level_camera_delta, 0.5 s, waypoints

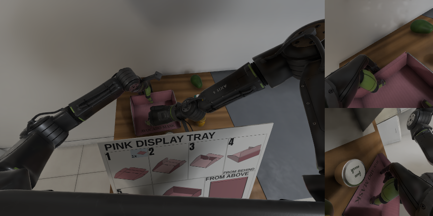R -23 560 318, -11 86 50, -98 0 -22, 56, tips 12 -2 124, 13 95 125, 6 43 72, -9 40 63, -21 40 57. L -54 554 435, 27 95 -15, 1 -16 -99, 12, tips 16 -25 124, 20 -52 125, 4 -51 126, -12 -48 121, -27 -48 109. Base. Head 2 56. Camera 576, 0 83 56, 100 0 0

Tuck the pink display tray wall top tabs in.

R502510503500501499485t503504501i502496501m500500498r500500500l500500499 L501492503486504499488t501471489i500517493m501508496r501503499l500500500 B500500500
